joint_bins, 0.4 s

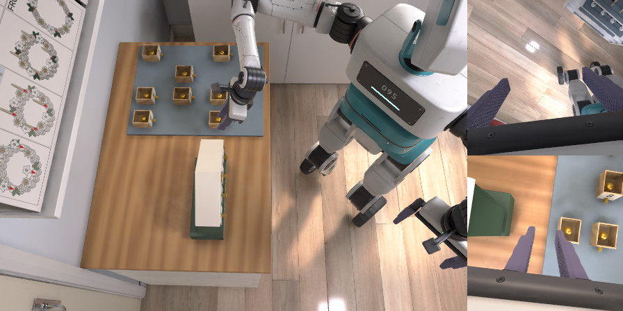R joints 96 61 -91 117 -108 95 -83, 472 -330 996, 28 -25 -93, -67 -74 0, 36. L joints -16 129 39 104 131 -95 35, 376 315 1184, 0 0 -100, 0 -100 0, 128. Torso joints 383. Base. Camera 801 175 2126, -23 -31 -92, -76 65 -3

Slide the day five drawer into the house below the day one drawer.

120 181 129 126 120 106 77 71 128 128 128 128 128 128 128 255 128 128 128 128
